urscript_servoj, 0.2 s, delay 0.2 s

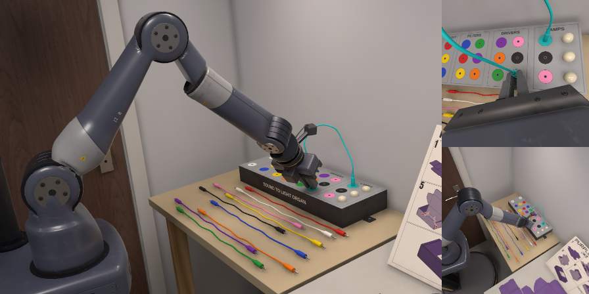R joints 5 50 82 58 23 -81, 674 16 74, 57 28 -77, 43 -90 0, 9. Torso joints 535. Base. Camera 61 -956 554, 34 89 -30, 91 -39 -11
servoj([0.0946, 0.8754, 1.4363, 1.0112, 0.3977, -1.4110])
rq_move(234)
set_torso([0.535])
set_base([0.000, 0.000, 0.0000])

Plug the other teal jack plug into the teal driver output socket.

servoj([0.0967, 0.8752, 1.4326, 1.0045, 0.4068, -1.4118])
rq_move(199)
set_base([0.000, 0.000, 0.0001])
